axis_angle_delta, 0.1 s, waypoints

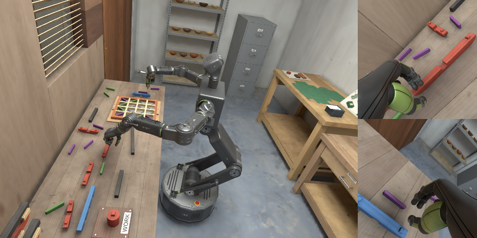R 544 -349 88, 0 -1 -100, 28 -96 1, 21, tips 15 29 125, 24 64 125, 6 65 125, -10 41 66, -21 39 59. L 522 456 91, -1 -1 -100, -100 3 1, 21, tips 14 -29 125, 23 -65 126, 6 -65 125, -10 -40 66, -22 -39 60. Base. Camera 106 1431 984, 6 -84 -54, -98 -16 14

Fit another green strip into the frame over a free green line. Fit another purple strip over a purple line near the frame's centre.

right position: -0.7 -1.7 -0.4; rotation: 0.06 0.06 -1.00 4.0; gripper: 2.0; thumb: 0.0 0.1 0.0; index: 0.0 0.0 0.0; middle: 0.0 -0.1 0.0; ring: 0.0 0.0 0.0; little: 0.0 0.0 0.0
left position: -0.2 3.4 -0.1; rotation: 0.30 -0.11 -0.95 1.4; gripper: 2.1; thumb: 0.0 0.0 0.0; index: 0.0 0.0 0.0; middle: 0.0 0.0 0.0; ring: 0.0 0.0 -0.1; little: 0.1 0.0 -0.1
base: 0.0 0.0 0.0
